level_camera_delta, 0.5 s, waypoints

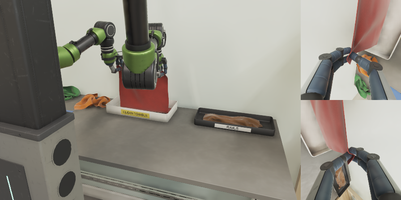R 57 324 1179, 27 68 68, 26 -73 63, 0, tips 0 -6 146, 12 4 147, -12 6 147. L -163 324 1267, 27 68 68, -25 73 -63, 0, tips 0 4 143, 12 -7 145, -12 -5 145. Base. Camera 566, 0 37 93, 100 0 0

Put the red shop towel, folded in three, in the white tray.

R531607576485500506500t500518491i500486493m500486494 L530607576485500506500t500491495i500508497m500508496 B500500500
